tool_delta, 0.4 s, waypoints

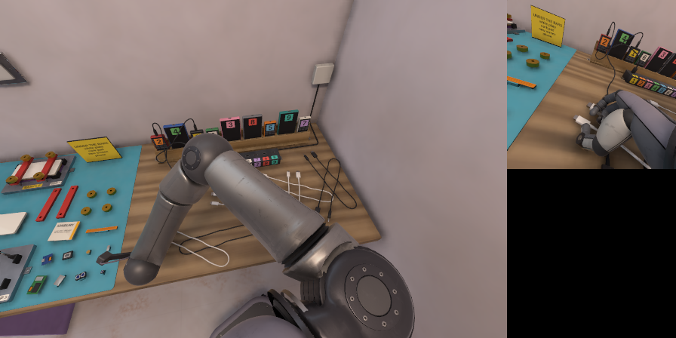R -316 625 226, -47 87 13, 17 -5 98, 9, tips 15 24 91, 15 55 92, 5 36 62, -8 34 55. Base. Head -35 52. Camera 1482, 0 79 61, 100 0 0

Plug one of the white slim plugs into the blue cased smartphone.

R497499508500500500501t500500500i499500500m499500501r500500500 B500500500 E501500
